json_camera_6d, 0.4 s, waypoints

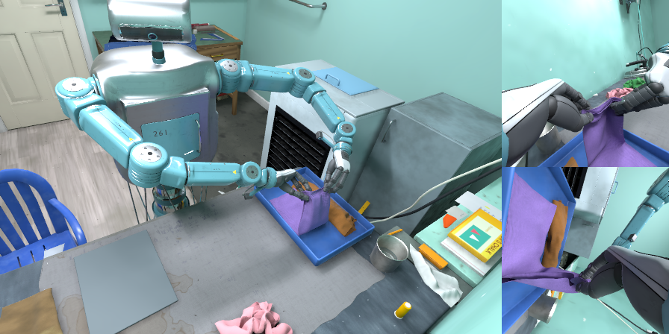R 182 92 936, 76 65 4, 49 -61 63, 0, tips 14 38 125, 22 49 125, 6 51 127. L 252 69 948, -49 86 13, -22 -26 94, 0, tips 16 -45 122, 22 -56 126, 4 -55 124. Base. Camera 814, 9 -77 -64
{"right": {"position": [0.182, 0.092, 0.936], "rotation": [-0.433, 0.453, 0.779, 0.487, -0.610, 0.625], "gripper": 0.000, "thumb": [0.014, 0.038, 0.125], "index": [0.022, 0.049, 0.125], "middle": [0.006, 0.051, 0.127]}, "left": {"position": [0.252, 0.069, 0.948], "rotation": [-0.846, -0.431, -0.314, -0.217, -0.260, 0.941], "gripper": 0.000, "thumb": [0.016, -0.045, 0.122], "index": [0.022, -0.056, 0.126], "middle": [0.004, -0.055, 0.124]}, "base": [0.000, 0.000, 0.000]}

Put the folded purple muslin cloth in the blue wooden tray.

{"right": {"position": [0.142, 0.104, 1.034], "rotation": [-0.564, 0.651, 0.508, 0.271, -0.436, 0.858], "gripper": 0.001, "thumb": [0.018, 0.064, 0.114], "index": [0.019, 0.033, 0.118], "middle": [0.005, 0.039, 0.121]}, "left": {"position": [0.198, 0.073, 1.068], "rotation": [-0.890, -0.342, -0.302, -0.259, -0.165, 0.952], "gripper": 0.000, "thumb": [0.018, -0.059, 0.115], "index": [0.020, -0.041, 0.119], "middle": [0.004, -0.051, 0.122]}, "base": [0.000, 0.000, 0.000]}
